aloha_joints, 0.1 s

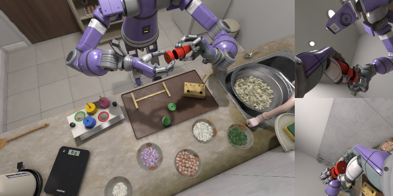R joints 65 52 -29 116 103 -39 72, 470 -59 399, -17 99 -1, 98 17 -9, 42, tips 15 18 124, 24 75 125, 6 75 125, -10 43 56. L joints 77 36 -50 88 -3 65 48, 458 3 398, 14 -99 4, 67 6 -74, 33, tips 14 -22 124, 23 -70 125, 6 -71 125, -10 -43 56. Torso joints 494. Base. Camera 814 -256 855, -42 13 -90, 34 94 -2
[1.342, 0.628, -0.873, 1.528, -0.044, 1.130, 0.833, 0.34, 0.014, -0.022, 0.124, 0.023, -0.070, 0.125, 0.006, -0.071, 0.125, -0.010, -0.043, 0.056, 1.141, 0.900, -0.505, 2.019, 1.793, -0.685, 1.248, 0.44, 0.015, 0.018, 0.124, 0.024, 0.075, 0.125, 0.006, 0.075, 0.125, -0.010, 0.043, 0.056, 0.494, 0.000, 0.000, 0.000]

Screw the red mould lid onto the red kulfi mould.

[1.343, 0.627, -0.873, 1.528, -0.044, 1.131, 0.832, 0.19, 0.016, -0.051, 0.115, 0.022, -0.055, 0.121, 0.005, -0.055, 0.119, -0.010, -0.043, 0.056, 1.166, 0.881, -0.546, 2.043, 1.721, -0.662, 1.320, 0.29, 0.017, 0.049, 0.115, 0.022, 0.058, 0.121, 0.006, 0.059, 0.120, -0.010, 0.043, 0.056, 0.494, 0.000, 0.000, 0.000]
